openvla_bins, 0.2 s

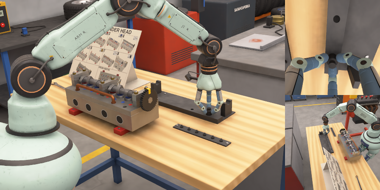R 252 55 1444, 7 92 38, 93 -19 31, 19, tips 0 -18 147, 15 9 146, -15 9 147. Base. Camera 655, -6 -92 -38

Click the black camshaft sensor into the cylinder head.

128 128 128 128 128 128 1 128 140 121 114 120 119 142 120 118 128 128 128
